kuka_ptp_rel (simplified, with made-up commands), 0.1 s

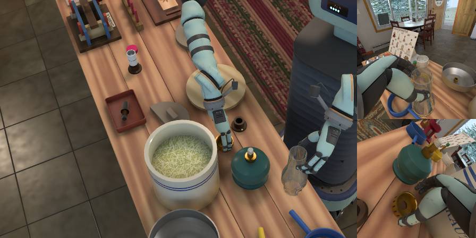R joints 63 55 -73 95 83 -42 12, 529 -129 54, 0 0 -100, 60 80 -1, 67, tips 13 -1 105, 18 79 105, 3 79 105. L joints 52 24 -10 114 148 128 -143, 594 164 314, 41 -49 -77, -76 -65 1, 36, tips 13 -14 105, 18 -63 105, 3 -61 105. Torso joints 242. Base. Camera 1182 441 1367, -38 -45 -81, -66 75 -10

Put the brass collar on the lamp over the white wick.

R: PTP_REL {A1 -0.50, A2 -0.60, A3 -0.14, A4 -0.93, A5 -0.30, A6 0.62, A7 -0.73}
L: GRIP(20.8)
